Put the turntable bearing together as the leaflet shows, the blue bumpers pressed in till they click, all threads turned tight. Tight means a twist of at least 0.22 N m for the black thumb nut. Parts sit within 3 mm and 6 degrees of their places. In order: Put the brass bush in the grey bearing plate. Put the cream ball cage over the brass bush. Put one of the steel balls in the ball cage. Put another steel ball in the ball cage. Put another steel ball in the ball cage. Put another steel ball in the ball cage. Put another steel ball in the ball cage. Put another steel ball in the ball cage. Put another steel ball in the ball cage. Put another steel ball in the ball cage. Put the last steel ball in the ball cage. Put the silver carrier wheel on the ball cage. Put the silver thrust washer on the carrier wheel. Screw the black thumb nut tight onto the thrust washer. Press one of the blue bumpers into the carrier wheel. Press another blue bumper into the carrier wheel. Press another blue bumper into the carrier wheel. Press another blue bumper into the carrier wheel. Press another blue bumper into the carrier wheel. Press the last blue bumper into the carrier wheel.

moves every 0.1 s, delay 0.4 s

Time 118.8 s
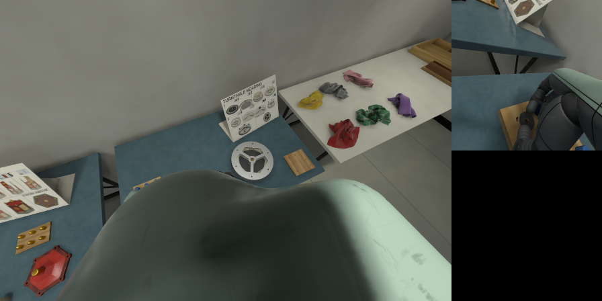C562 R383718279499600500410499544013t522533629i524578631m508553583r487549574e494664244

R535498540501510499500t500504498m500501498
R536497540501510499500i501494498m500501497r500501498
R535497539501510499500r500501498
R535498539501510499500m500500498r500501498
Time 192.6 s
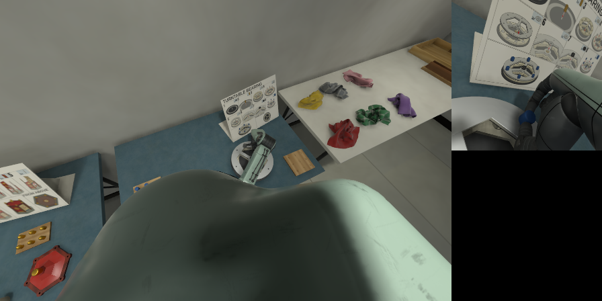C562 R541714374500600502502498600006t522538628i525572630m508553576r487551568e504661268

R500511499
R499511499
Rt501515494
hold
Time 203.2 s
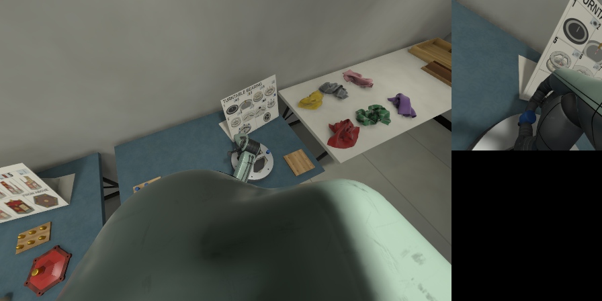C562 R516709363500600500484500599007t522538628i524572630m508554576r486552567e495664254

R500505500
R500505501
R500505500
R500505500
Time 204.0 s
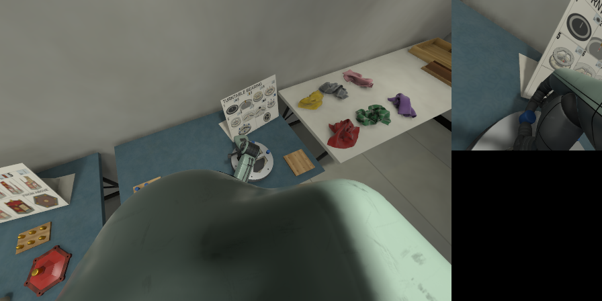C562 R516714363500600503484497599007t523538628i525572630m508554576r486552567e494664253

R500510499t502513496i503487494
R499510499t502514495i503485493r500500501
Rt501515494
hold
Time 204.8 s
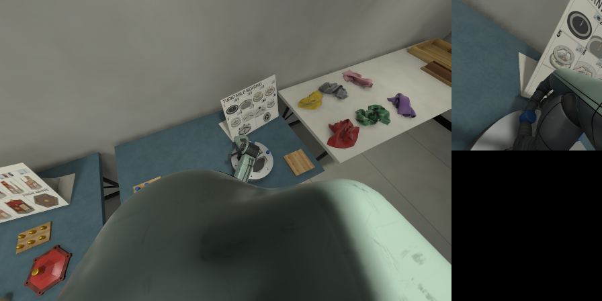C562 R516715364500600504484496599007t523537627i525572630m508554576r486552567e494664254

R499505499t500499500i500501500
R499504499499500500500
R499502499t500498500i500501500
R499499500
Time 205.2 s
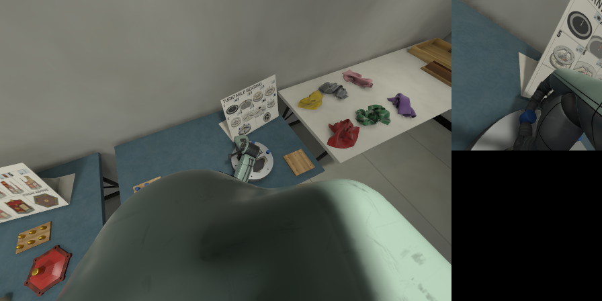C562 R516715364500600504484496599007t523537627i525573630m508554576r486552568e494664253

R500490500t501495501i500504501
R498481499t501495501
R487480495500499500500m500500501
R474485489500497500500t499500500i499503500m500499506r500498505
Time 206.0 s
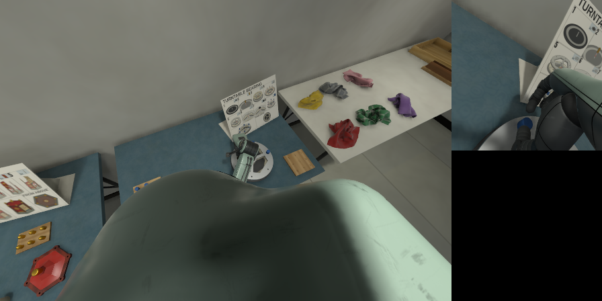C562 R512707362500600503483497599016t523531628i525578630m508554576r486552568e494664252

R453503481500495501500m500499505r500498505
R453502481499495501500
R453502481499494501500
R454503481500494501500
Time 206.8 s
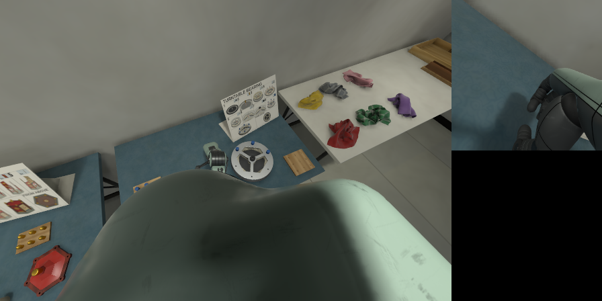C562 R471708345501600502468499595015t523533628i523580630m508552589r487548580e492663233

R453503481499494501500
R453503481499495501500
R453503481499495501500
R453502481499494501500
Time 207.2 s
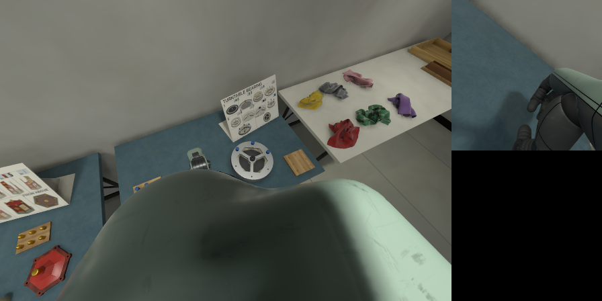C562 R450709336501600502460499592015t523533628i523580630m508552589r487548580e497663229

R452502482499494501500
R453503482499495501500
R453502481500495501500
R453502481499494501500
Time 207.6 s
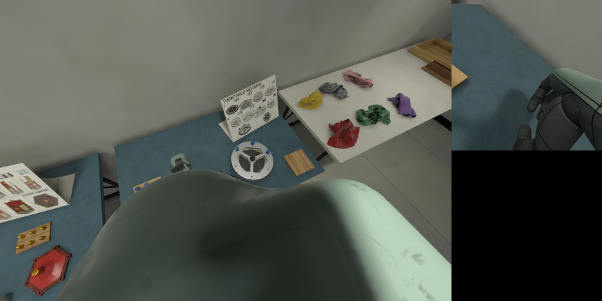C562 R429710327501600501453499588015t523533628i523580630m508552589r487548580e499663233

R453502481499494501500
R454502482499495501500
R458502484499495500500
R464501486499496500500
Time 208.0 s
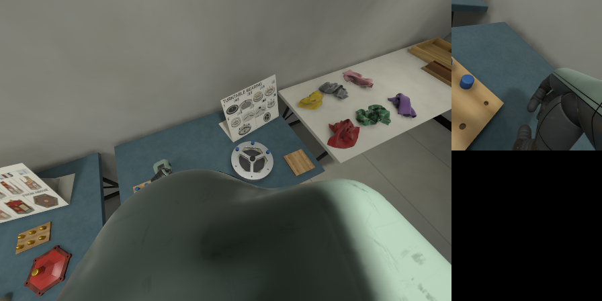C562 R408711318501600501446499584015t523533628i523580630m508552589r487548580e496664241

R473501489500497501500
R482501493500497501500
R491500497
hold
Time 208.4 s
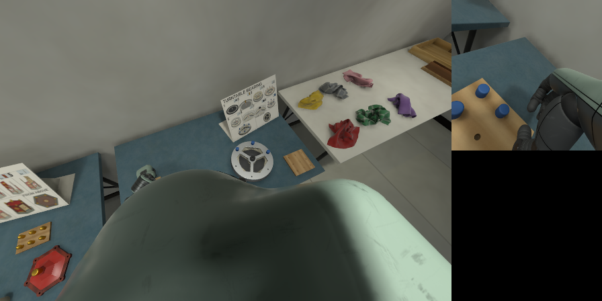C562 R389712310501600501440500580015t523533628i523580630m508552589r487548580e487664247

hold
hold
R500511500
R501522499499500501500
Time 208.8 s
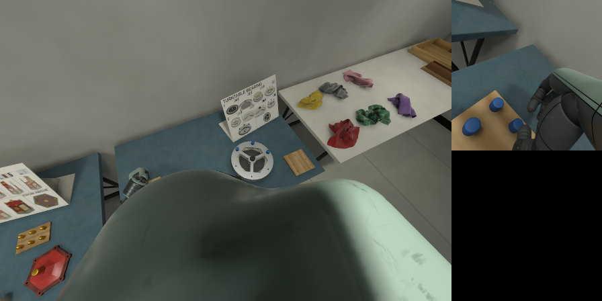C562 R382712308501600501437500578015t523533628i523580630m508552589r487548580e481664249

R501523499
R500518500
R500510500
hold
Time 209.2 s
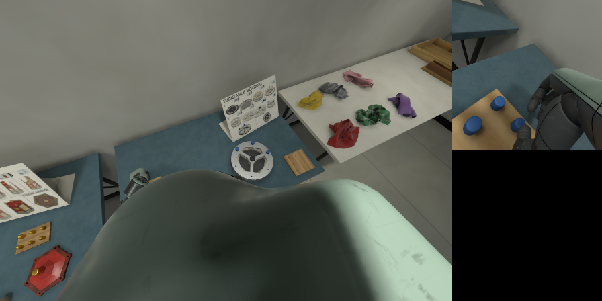C562 R382716308501600500437500578015t523533628i523580630m508552589r487548580e481664249

Rt500500501
hold
Rt500501500i500499500
Rt500505500i501496501
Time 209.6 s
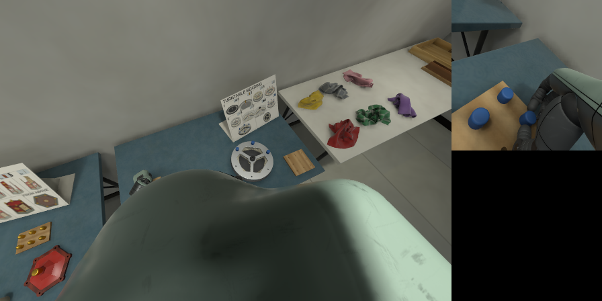C562 R382722307500600500437500578015t523533628i523580630m508552589r487548580e482664249

hold
Ri501495500
Rt500497500i500495500
Ri500495500
Rt500500499i500498499
Rt501509496i501494496m500500497r500501497
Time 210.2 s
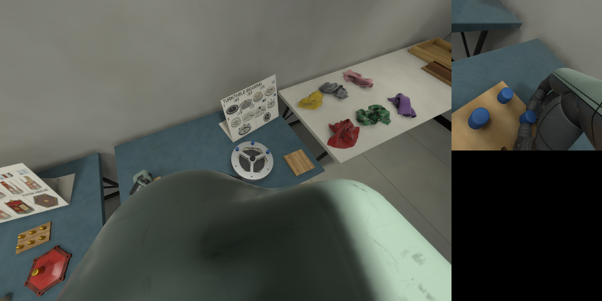C562 R382722307500600500437500578009t523536629i524577631m508552589r487548580e482664249

Rt501516494i502490494m500499496r500500496
Rt501515494i502488494
R500498500t502515494i503486494m500500496r500500497
R500489500t502515494i503486493m500500496r500500497
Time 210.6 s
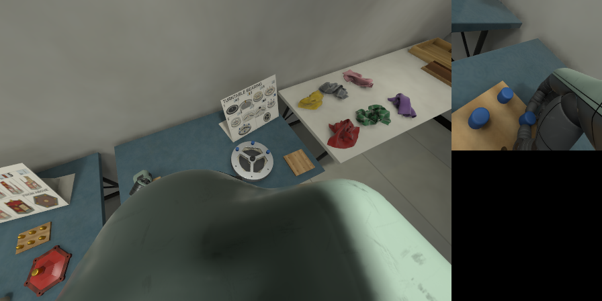C562 R382722307500600500437500578009t522534629i524572630m508552589r487548580e482664249

R502480501i503485493m500500496r500500497
R512478507500501500500t502515493m500500496r500501497
R523481515500503500500m500500496r500501497
R534488522500504499500
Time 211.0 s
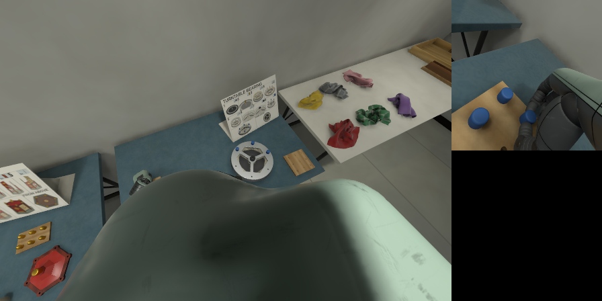C562 R382721307500600500437500578006t522538628i525572630m508552584r487548575e482664249

R542495527500504499500m500501497r500501497
R545498528500505500500
R545497528500505500500
R544497528501505499500i501485492m500501499r500501498
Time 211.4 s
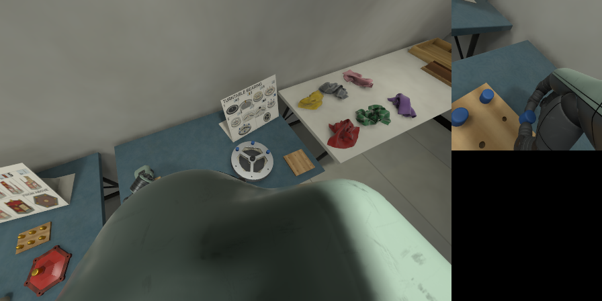C562 R389712312499600500439500580006t522538628i526572631m508552579r487549571e485664248

R544498528501505499500
R545498529500505499500
R545498528500505499500
R545498527501505499500
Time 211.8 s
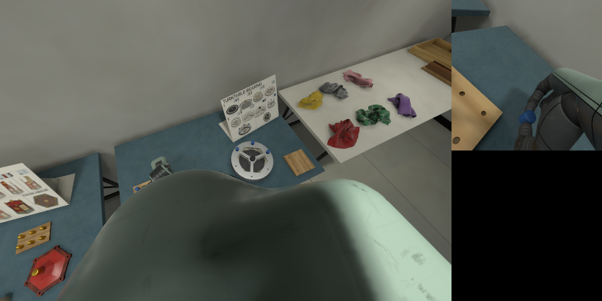C562 R409711325499600499445500584006t522538628i525572631m508553577r487550569e492664244

R546498525501505499500
R548498518501505499500
R551498511500505499500
R552499502500505499500
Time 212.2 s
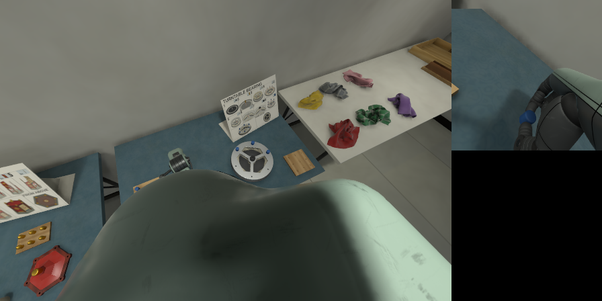C562 R429710337499600499452500587007t522538628i524572631m508554576r486551567e493664241

R552500495501505499500
R552501492501505499500
R552500492500505499500
R552501492499505499500
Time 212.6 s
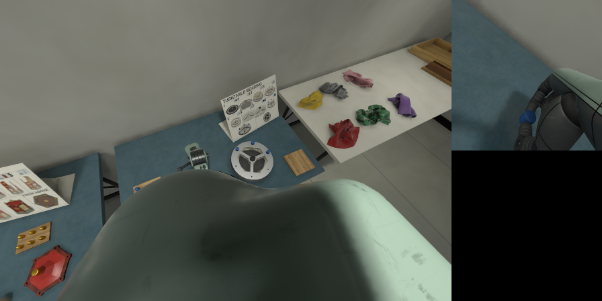C562 R451709344499600499458500591007t522538628i524572631m508554576r486551567e493664238

R552501492500505498500
R552501491500505498500
R552500492499504499500
R550500493499504499500
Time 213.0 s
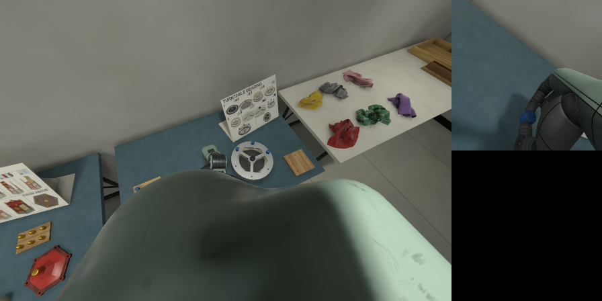C562 R475709341499600500465499594007t522538628i524572631m508554576r486551567e492663230

R546500494499505499500
R537501495499504499500
R527501496
R514500498500501498500
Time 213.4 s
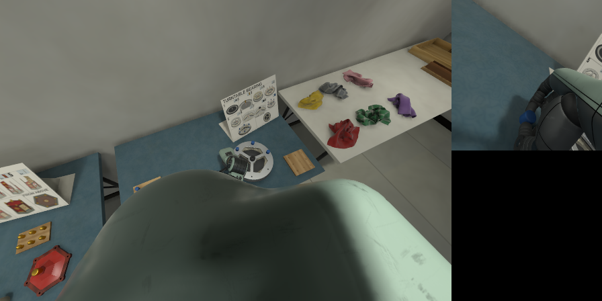C562 R498709337499600500471499596007t523538628i524572631m508554576r486551567e486663228

R504499499500501499500
R500500500
hold
hold
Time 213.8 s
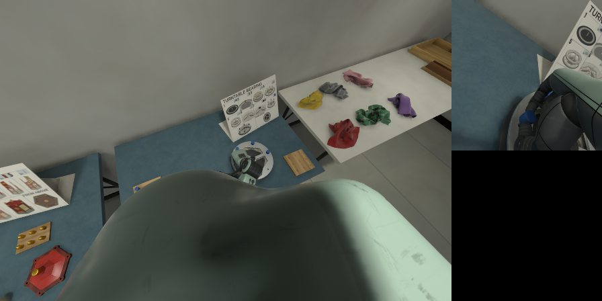C562 R513709335499600500476500597007t523538628i524572631m508554576r486551567e484663232

hold
R500501500
R499503500501500500500
R499505500502500501500
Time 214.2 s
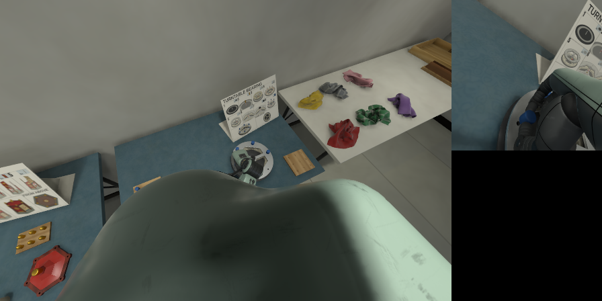C562 R513709335500600500476500597007t523538628i524572631m508554576r486551567e484663232

R499506500
R500506500
R500506500
R500505500
R500505500
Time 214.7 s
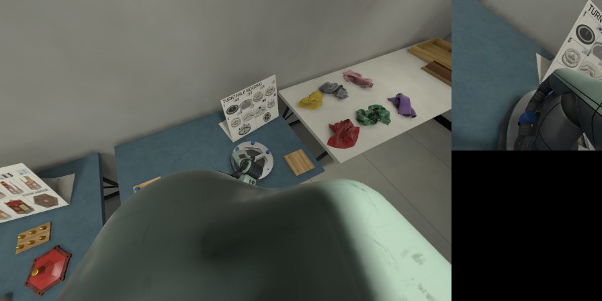C562 R513710335499600502476498597007t523538628i524572631m508554576r486551567e484663232

R500505500
R500506500
R500506500
R499508499
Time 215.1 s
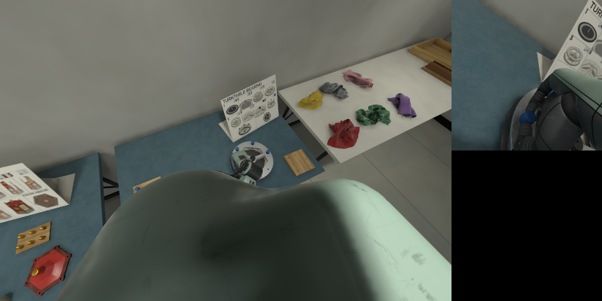C562 R513713335499600502476498597007t523538628i524572631m508554576r486551567e484663231

R499510499
R499511499t501515495i503485492r500501500
Rt501515494i503485493
R499511498
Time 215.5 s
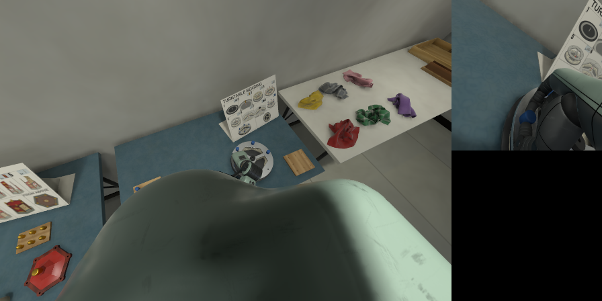C562 R513714336499600502476497597007t523537628i524572630m508554576r486551567e484663232

hold
hold
hold
hold
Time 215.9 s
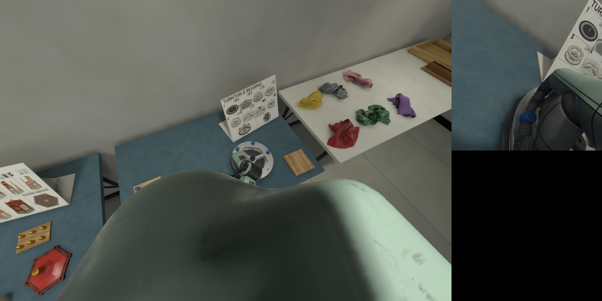C562 R513715336499600503476497597007t523537627i524572630m508554576r486552567e484663232

R499509498t500510497i501490496
R499507498t500502499i500497499
R499505499t500499500i501500500
R499504499i500501500
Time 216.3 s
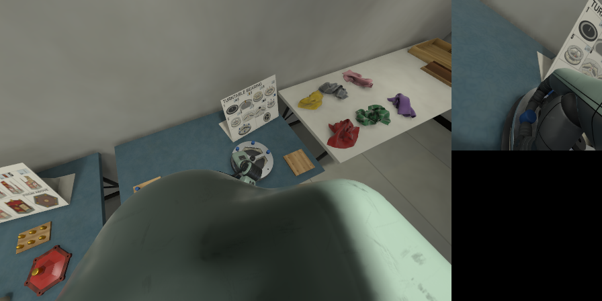C562 R513715336499600503477497597007t523537627i525572629m508554576r486552567e484663232

R500502499t500498500
R500499499t500498501i500501501
R499491499t500495502i499504501
R497481501t500495501
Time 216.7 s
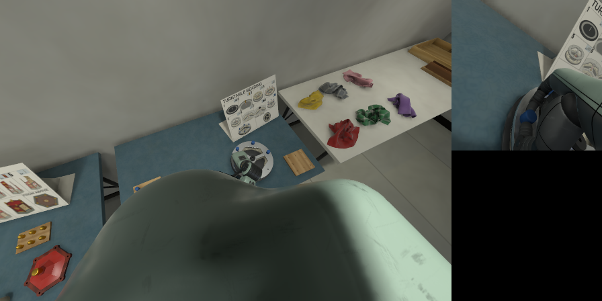C562 R513715336499600502476497597007t523537627i524573629m508554576r486552567e484663232

R487480504500498500500t500497500i499504500m500499502r500499502
R475484507500497500500t500501500i500503500m500499507r500498506
R464491511500495500500
R456497513500494500500m500500507r500499506
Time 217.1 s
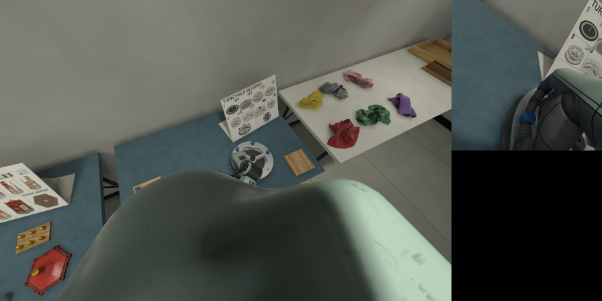C562 R513713335499600502476498597011t523534628i524575630m508554576r486552567e484663231

R452500514500494501500m500500507r500499506
R452500514500493501500r500499506
R452500513500493501500t499500500r500499504
R451501509500493501500m500500502
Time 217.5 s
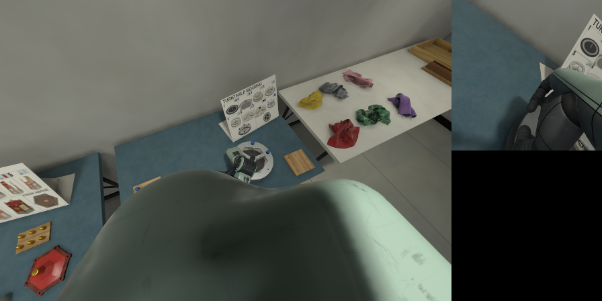C562 R503706338499600502472498596015t523532628i524579630m508552582r487550572e486663231

R451501501501493501500
R452501492501492501500
R454502482500492501500
R456503476500492501500
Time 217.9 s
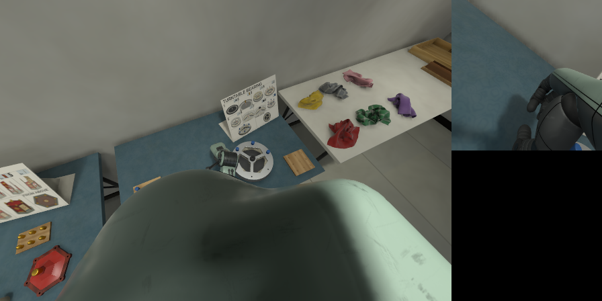C562 R481706344500600501462499593014t523533628i524580630m508552588r487549579e490664233

R458503474500492501500
R458503474500492501500
R458503475500492501500
R457503474499493501500
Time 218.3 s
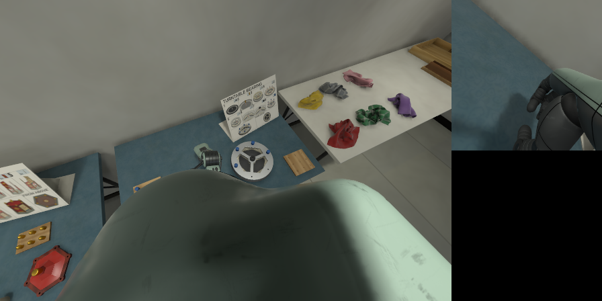C562 R460707341500600501452499588014t522533628i524580630m508552590r487548579e493663233

R457503474499493501500
R457503474500492501500
R457503474499492501500
R457503474499492501500
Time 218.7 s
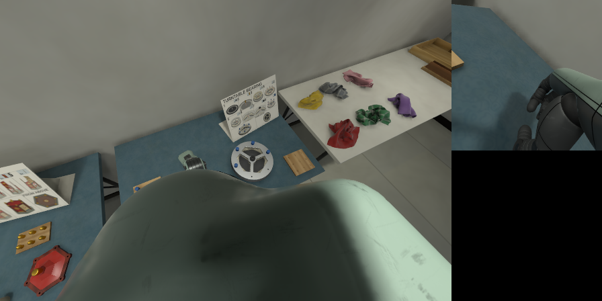C562 R441708330500600501442499581014t522533628i524580630m508552590r487548579e498663230

R457503474499492501500
R457503475499492501500
R458503475499492501500
R458502475499492501500
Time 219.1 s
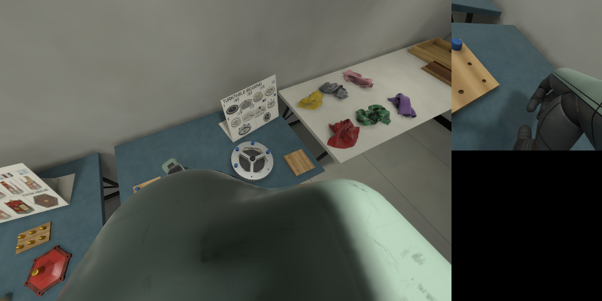C562 R421709318500600501433500574014t522533628i524580630m508552590r487548579e501663234

R457503474499492501500
R457503474499492500500
R460502477499493500500
R465502480499494501500
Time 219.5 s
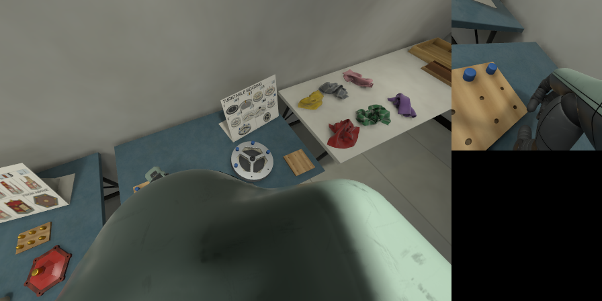C562 R402710306500600501424500566014t522533628i524580630m508552590r487548579e498664240

R473502484499495501500
R482501489500496501500
R491500494
hold
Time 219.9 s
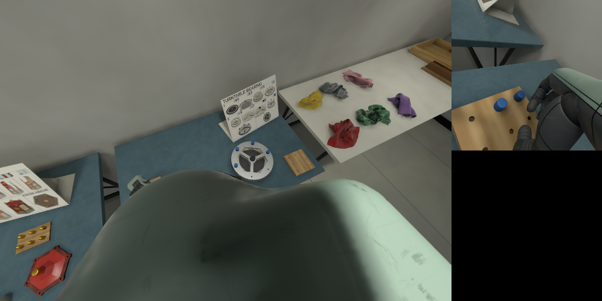C562 R384711295501600500417501556014t522533628i524580630m508552590r487548579e489664246

hold
hold
R500512501
R500523501
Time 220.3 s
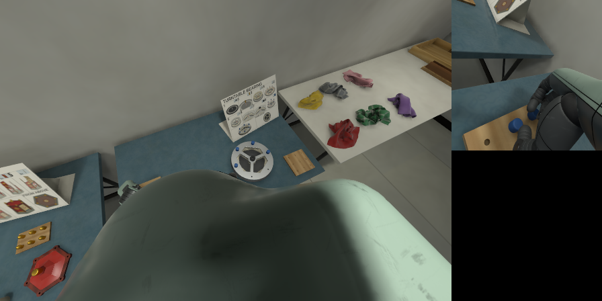C562 R375712289501600500414500552014t522533628i524580630m508552590r487548579e483664248

R500523500
R500518500
R500511500
hold
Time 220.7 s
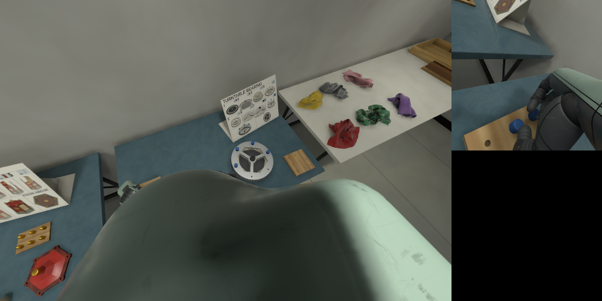C562 R375714290500600500414500552014t522533628i524580630m508552590r487548579e483664248

hold
R500500500499500500500m499500500
Rt500502500i499499500
Rt500505500i500496500
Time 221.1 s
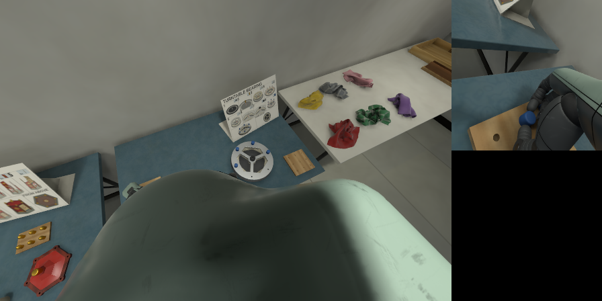C562 R375722290500600500414500552014t522533628i524580630m508552590r487548579e484664248

hold
Ri500496500
Rt500497500i500496500
Ri500496500
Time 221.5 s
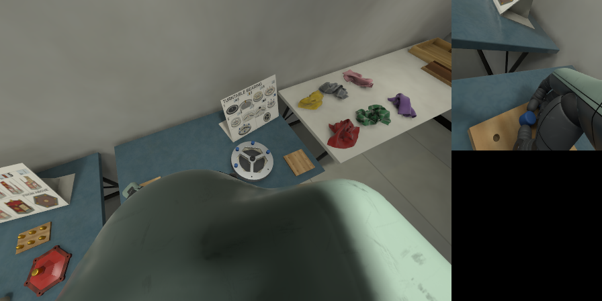C562 R375722290500600499414500552013t522534628i523579630m507552590r487548579e484664248

Ri500495500
Rt501504499i501497499m500500499
Rt501510497i501494497m501500496r500500497
Rt501511496i501493496r500500496
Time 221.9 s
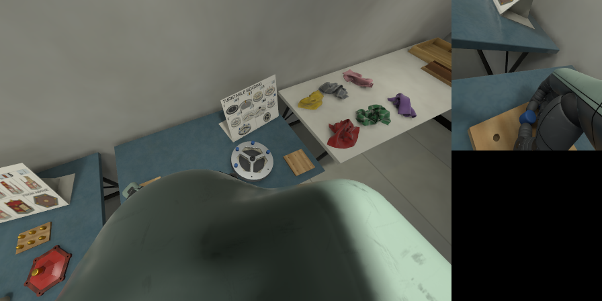C562 R375722290500600499414500552009t522535629i524575630m507552590r487548579e484664248

R500498500t501510496i501491495m500500496
R500489500m500500496r500500497
R503479502t501508497i502492496m500500496r500500497
R512476509t500506498i501493497m500500496r500500497
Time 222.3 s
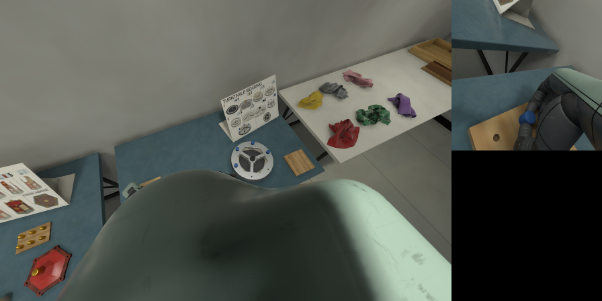C562 R375722290500600499414500552007t522537628i524572630m508552587r487549578e484664248

R522479516t501507498m500500496r500501497
R532485523t501509497i501491496m500500496r500501497
R539490529t501510496i502489495m500500497r500501497
R542492531t501512495i502488494m500501497r500501497
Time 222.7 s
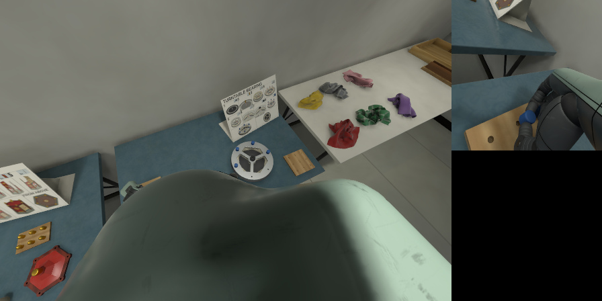C562 R376716290500600499414500552006t522537628i524572630m508552582r487549573e484664247

R542493531t502513494i503487493
R542493530t502515493i503485492m500501498r500501498
R541492530r500502499
R542493529t502516494m500501500
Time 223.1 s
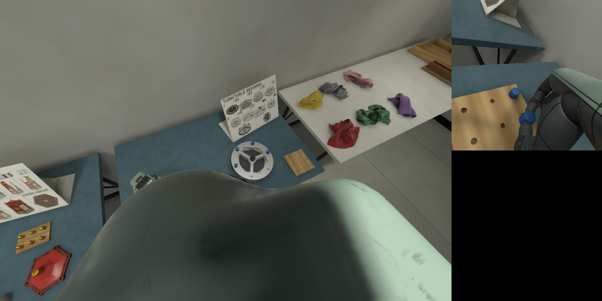C562 R391709302499600499414500551006t522537628i524572630m508552578r487550570e491664245

R543493527501502499500i503484492
R546492522501503499500
R549492516500504499500
R550492511500506499500
